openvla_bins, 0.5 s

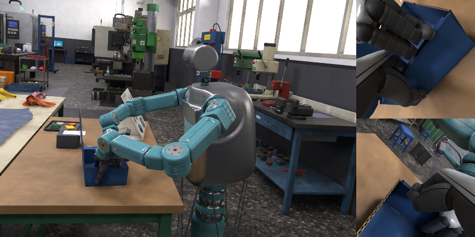R -262 212 1414, -4 100 8, 30 9 -95, 0, tips 35 71 95, 21 42 63, 6 40 64. L -328 247 1385, -30 95 14, 31 23 -92, 4, tips 15 -35 124, 22 -54 126, 4 -55 125. Base. Camera 577, 9 -98 -20

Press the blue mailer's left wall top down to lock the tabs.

130 119 123 128 128 128 0 127 120 134 127 129 128 128 128 128 128 128 128 128 128 128 0 129 123 125 127 130 127 128 129 127 128 128 128
